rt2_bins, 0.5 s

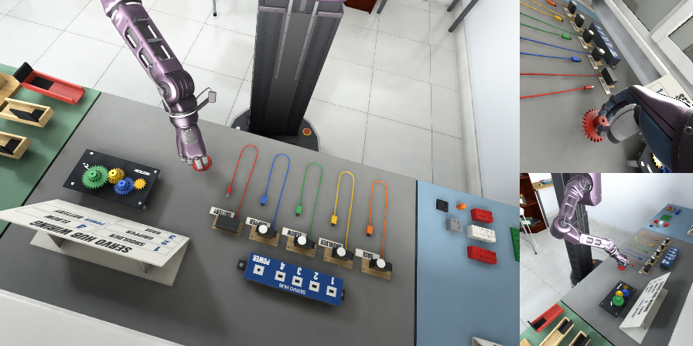R 405 -277 60, 0 0 -100, 95 31 0, 12, tips 13 27 104, 20 52 105, 6 52 105, -8 34 51, -18 33 46. Base. Camera 738 -174 705, -42 8 -90, 0 100 9

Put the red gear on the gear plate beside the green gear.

0 135 70 174 128 128 78 255 128 128 128 128 128 128 128 128 128 128 128 128 128 128 128 128 128 128
